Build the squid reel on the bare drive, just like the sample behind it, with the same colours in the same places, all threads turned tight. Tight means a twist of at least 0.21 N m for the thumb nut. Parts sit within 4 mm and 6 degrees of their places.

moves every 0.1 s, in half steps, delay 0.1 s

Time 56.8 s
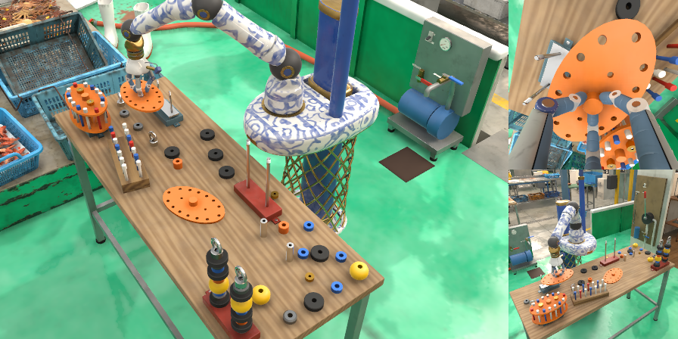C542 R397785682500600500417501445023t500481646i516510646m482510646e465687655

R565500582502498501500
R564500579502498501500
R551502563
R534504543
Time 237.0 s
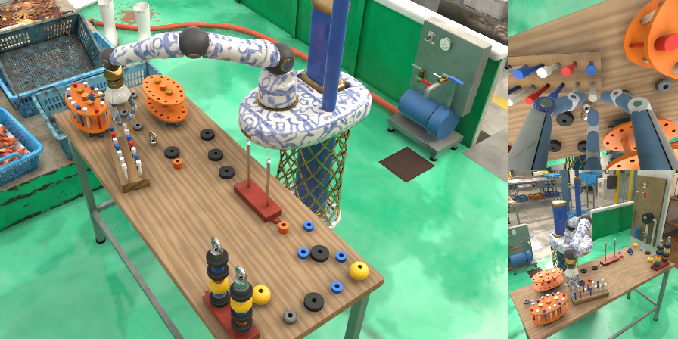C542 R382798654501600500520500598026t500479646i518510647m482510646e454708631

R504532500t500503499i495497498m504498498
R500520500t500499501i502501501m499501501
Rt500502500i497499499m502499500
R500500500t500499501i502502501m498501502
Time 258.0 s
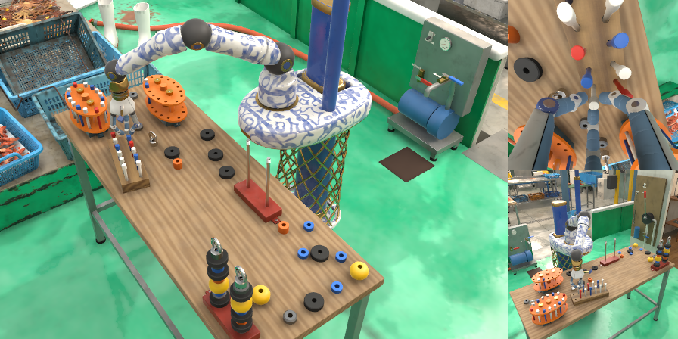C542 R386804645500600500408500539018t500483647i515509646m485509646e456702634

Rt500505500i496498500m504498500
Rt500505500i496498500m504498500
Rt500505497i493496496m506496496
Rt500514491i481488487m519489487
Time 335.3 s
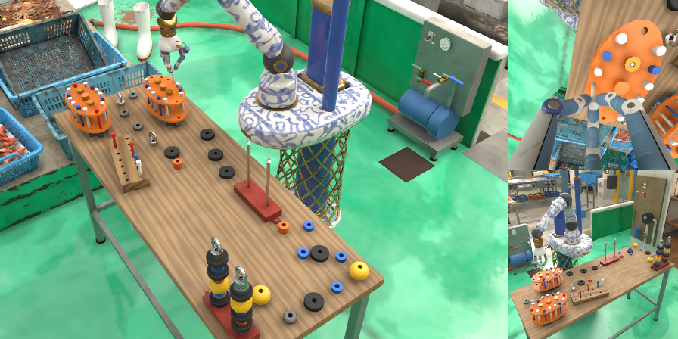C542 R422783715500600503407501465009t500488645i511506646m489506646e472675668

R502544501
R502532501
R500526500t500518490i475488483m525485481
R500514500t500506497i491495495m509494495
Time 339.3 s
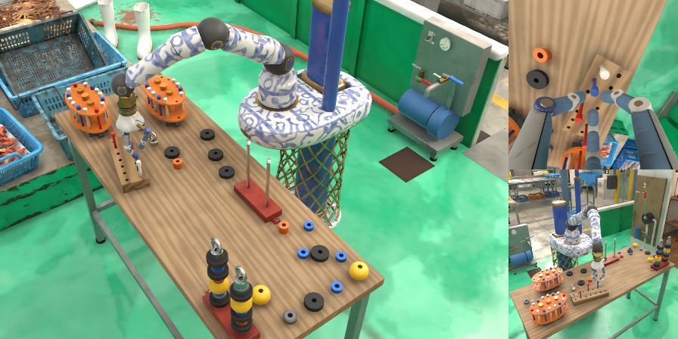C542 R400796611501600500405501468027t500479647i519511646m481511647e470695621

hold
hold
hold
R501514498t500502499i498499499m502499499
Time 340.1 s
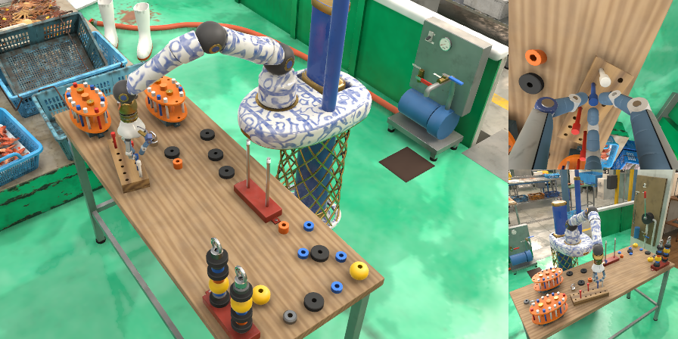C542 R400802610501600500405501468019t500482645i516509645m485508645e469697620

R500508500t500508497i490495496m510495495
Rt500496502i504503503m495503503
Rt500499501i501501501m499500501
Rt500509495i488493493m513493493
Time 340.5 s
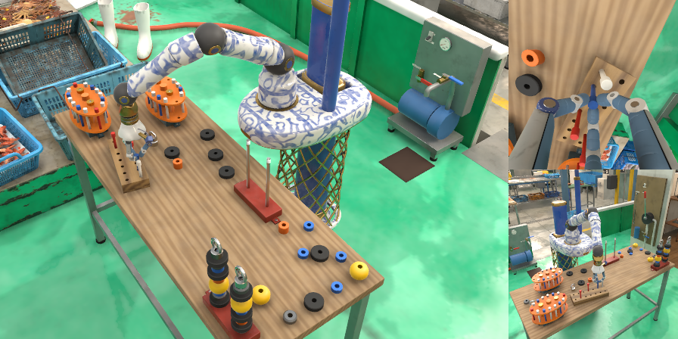C542 R400804610501600500405501468015t500484645i513508645m487507645e468698620

Rt500521488i475485482m526485481
Rt500523486i473484479m527484478
Ri474485481m526485480
Rt500521487
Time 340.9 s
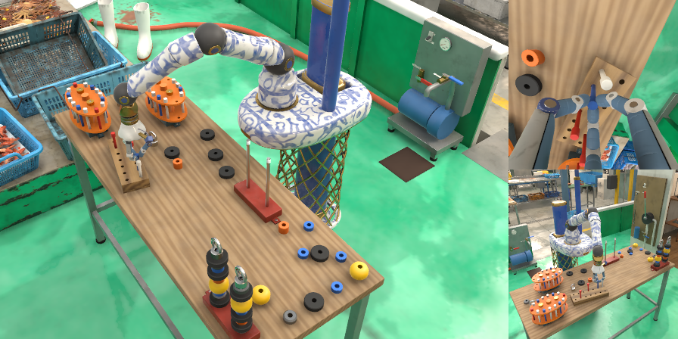C542 R400804610501600500405501468009t500486644i511506643m490506643e468698620

Rm525485480
Ri475485480
hold
R500496500
R500482500e509494495
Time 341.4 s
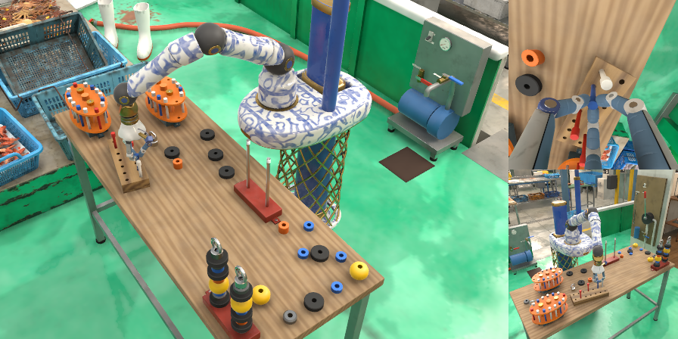C542 R400804610501600500405501468009t500486644i511506643m490506644e468698620

R499462502
R501436507
R504418517
R506424546
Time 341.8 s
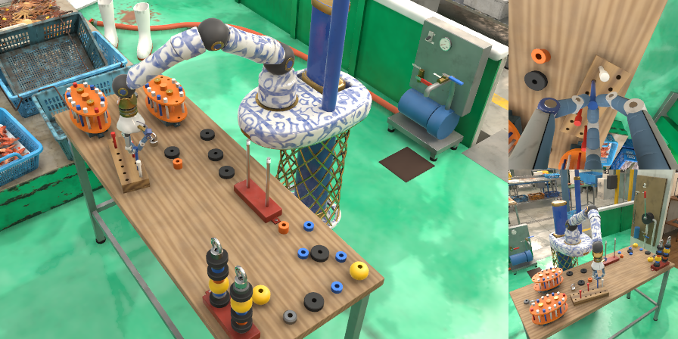C542 R400794611500600500405500468009t500486644i511506643m490506644e470695620

R510442578
R512456599
R512462603
R515466602
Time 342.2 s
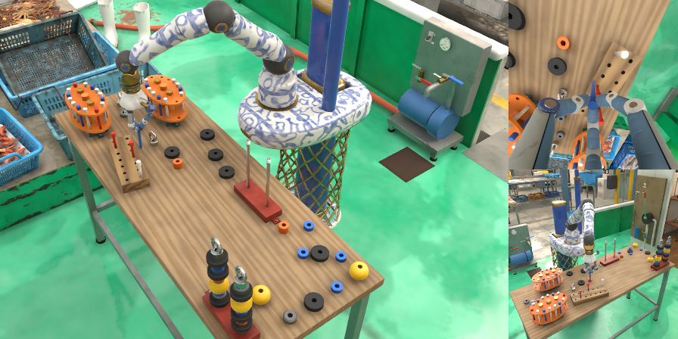C542 R403782627500600499405500468009t500486644i511506643m490506644e474684628

R515466602
R513464601
R512464603e509476539
R514466604e510480537
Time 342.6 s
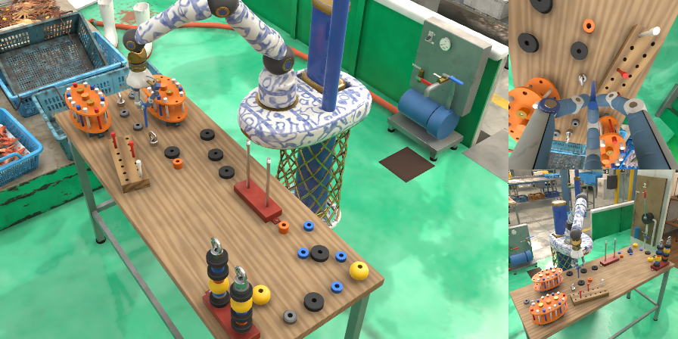C542 R406775648500600499405500468009t500486644i511506643m490506644e477677639

R514466604
R514468604
R514470604
R514474604
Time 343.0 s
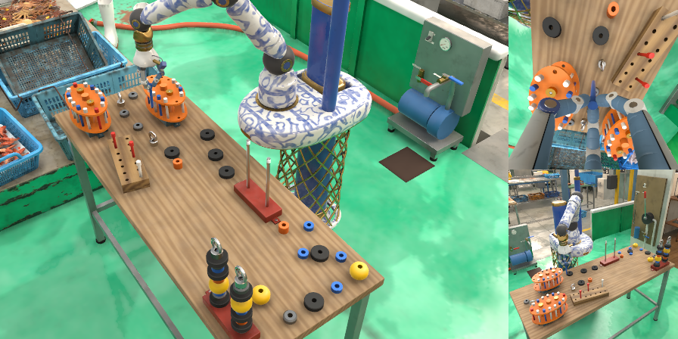C542 R409769670500600499405500468009t500486644i511506643m490506644e479673647

R513478606502502501500
R515482607
R515486607
R514492608
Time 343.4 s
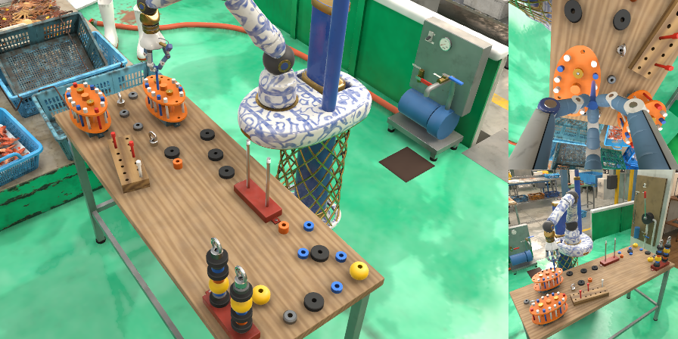C542 R412764692500600499405500469009t500486644i511506643m490506644e478671656

R515496607
R515496602
R514498595e474516535
R508512567e476516525
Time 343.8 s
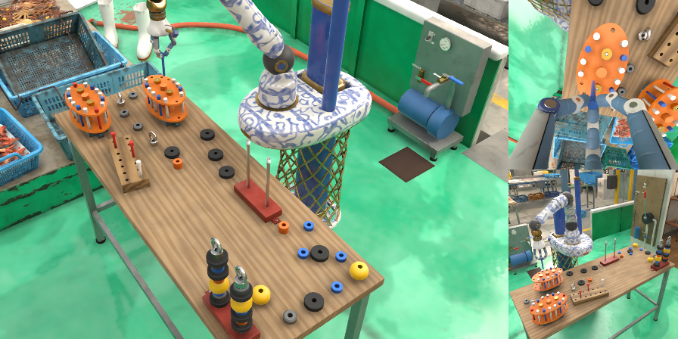C542 R415763714500600499405500469009t500486644i511506643m490506644e475673665

R506522537
R502516516
R500506504
hold
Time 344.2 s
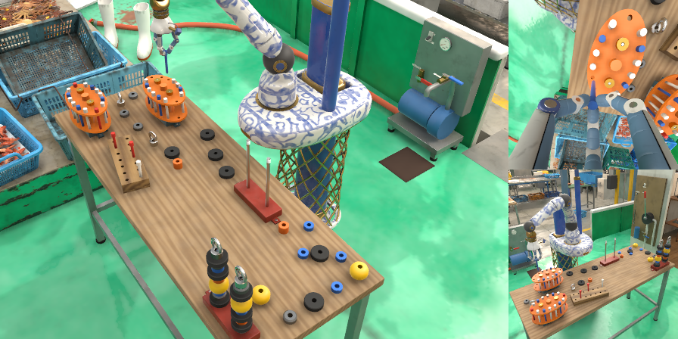C542 R416766721500600499405500469009t500486644i511506643m490506644e471675669

hold
hold
R500514500502500496500
R498530499501500494500
R497540501501500494500
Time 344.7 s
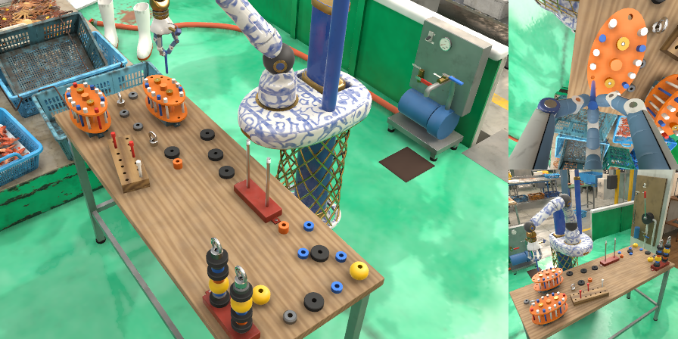C542 R416767721501600500405501469009t500486644i511506643m490506644e470676669

R499540502
R502544501
R500552500
R500564500
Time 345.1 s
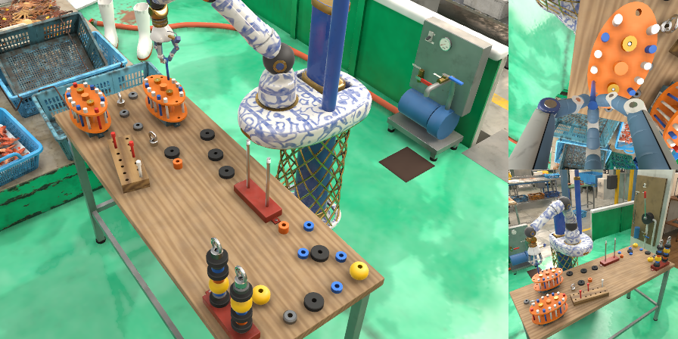C542 R416776721504600500405504469009t500486644i511506643m490506644e466680670

R502570501
R502560501
R502546501
R502534501
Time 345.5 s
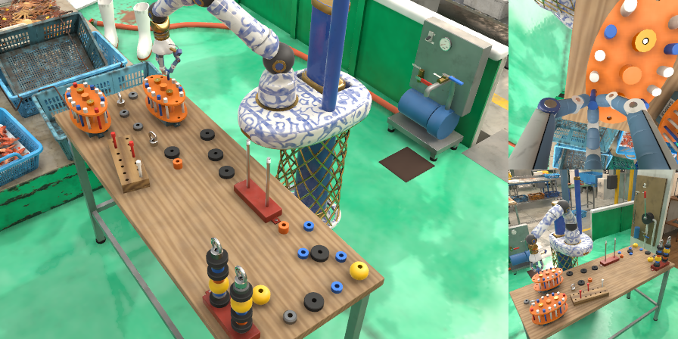C542 R416789721504600500405504469009t500486644i511506643m490506644e461685672

R500526500t500516491i480487486m519488486
R500514500t500506497i493495496m507495496
Rt500499500i500501500m499500500
Rt500499500i501501500m499501500
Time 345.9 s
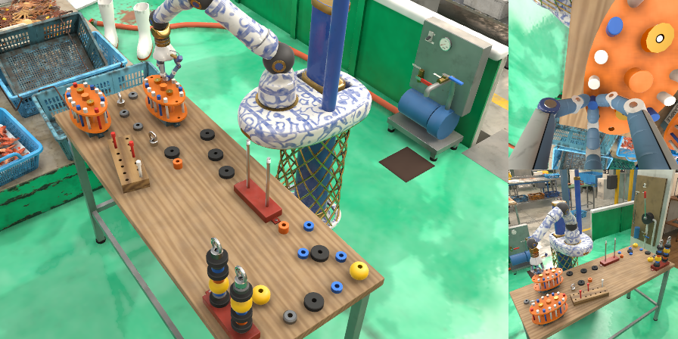C542 R416795721504600500405504469009t500486644i511506644m490506644e459687673

Rt500499500i501501500m499501500
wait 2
Rt500500499
Rm500500499
hold
Ri500499499
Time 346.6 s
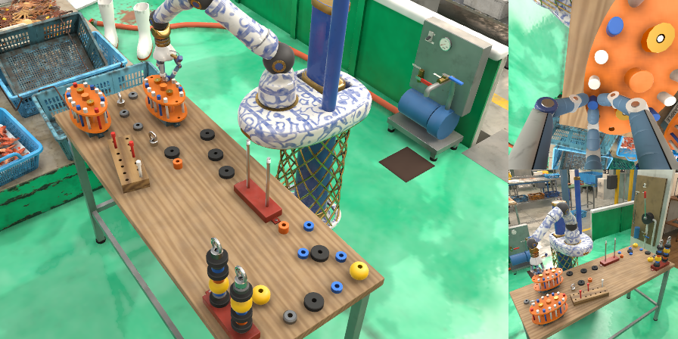C542 R416795721504600500405503469014t500484644i513508644m488507644e459687673

Rt500498500i502501499m498501500
Rt500494502i506503501m494503502
R500498500t500493502i507504502m493504502
Rm493504502
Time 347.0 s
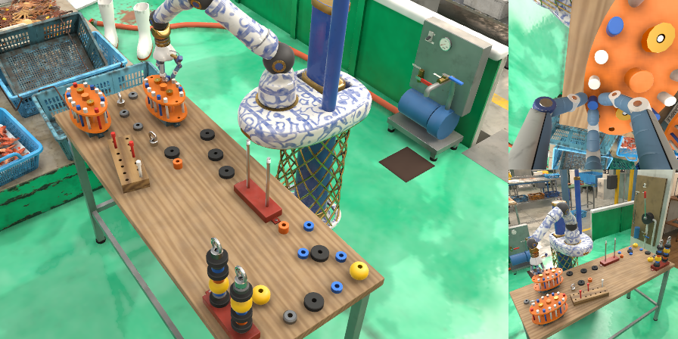C542 R416795721504600500405503469021t500480645i516509644m485509644e459687673

Rt500497501i504502502
Rt500498501m497502501
hold
hold
R500482500i501501501
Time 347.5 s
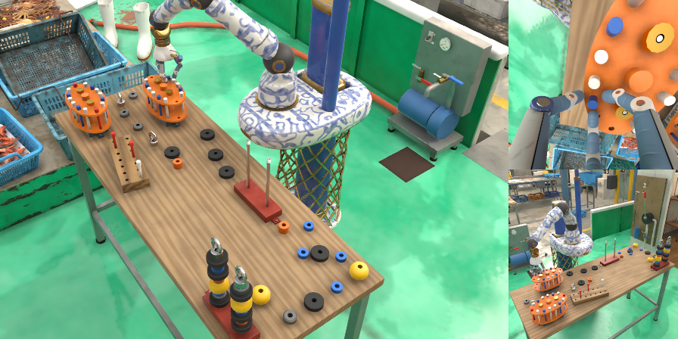C542 R416795721504600500405503469032t500476646i521512646m479512646e460687673

R500464496t500503500i499499501m501499501e511488485
R498454475499500502500t500503499i496498499m503498499e520476474
R494456447500500504500t500511496i487492494m513493495
R493474421t500501500i498499499m502499500
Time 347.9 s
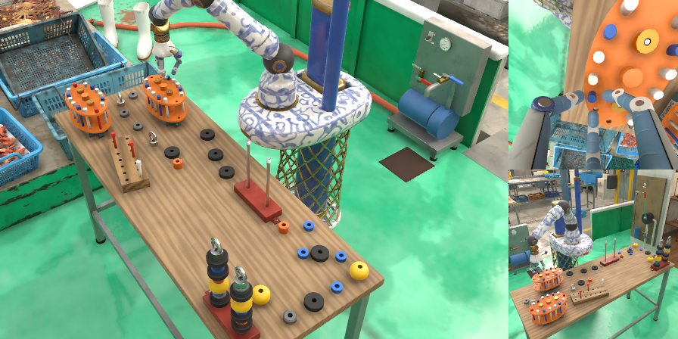C542 R416789719503600500405503469030t500477646i520512647m480512646e462684670

R492494403499500502500t500506498i492495497m508496497
R489504393t500496502i505503503m495503503
R490504391
R490502391500500500500
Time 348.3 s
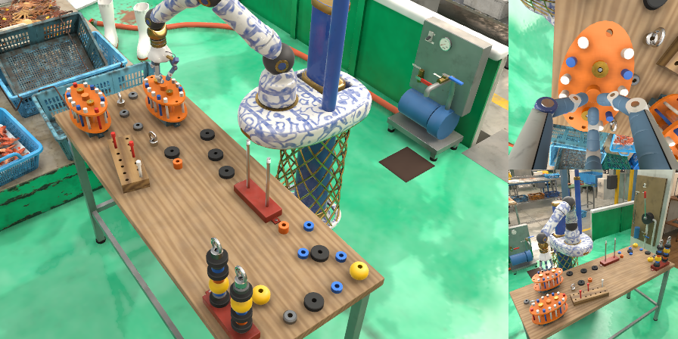C542 R414786701501600500405501469016t500483645i513507644m487508644e467679660

R488502390
R488504390
R490506391
R490506391e513506449
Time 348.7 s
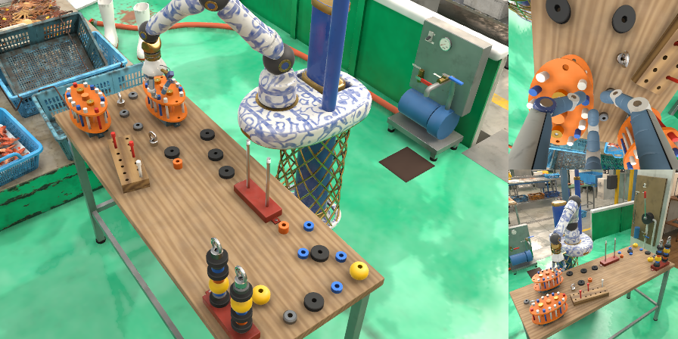C542 R412787678501600500405501469026t500479646i518510647m482511647e471678649

R489506393e511510448
R489506393e510512452
R490508391e509514454
R490508391e506516455
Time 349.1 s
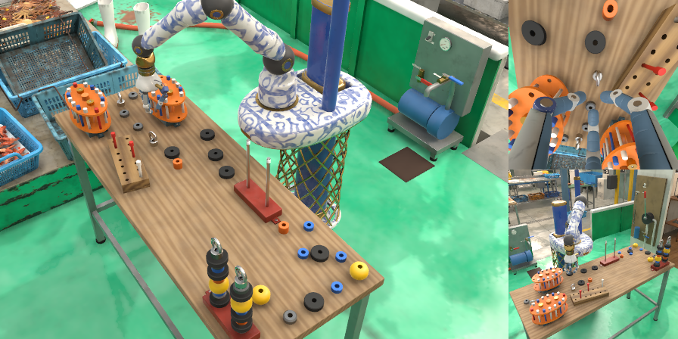C542 R409788656501600501405501469026t500479646i518510647m482511647e473680639

R490508391e506520455
R489510393e506524455
R489510393e504526456
R490508391e504528456
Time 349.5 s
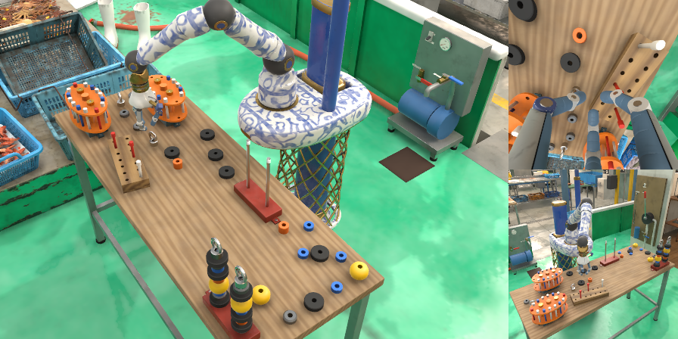C542 R407790633501600501405501469026t500479646i518510647m482511647e475684629

R490510391497500501500e501532457
R492512397e500534461
R492514407e498536464
R493520434
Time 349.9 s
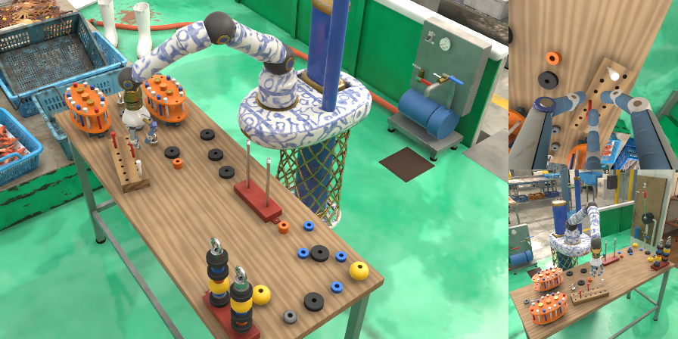C542 R405792611501600501405501469026t500479646i518510647m482511647e475691620

R496524463
R499518487
hold
R500500500
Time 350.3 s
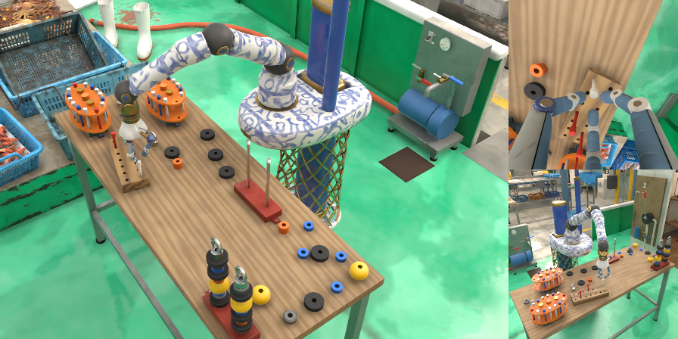C542 R404796602501600500405501469026t500479646i518510647m482511647e474696616

hold
hold
hold
R499514502t500501500i498499499m503498499
R497530501t500505498i493496497m507496497
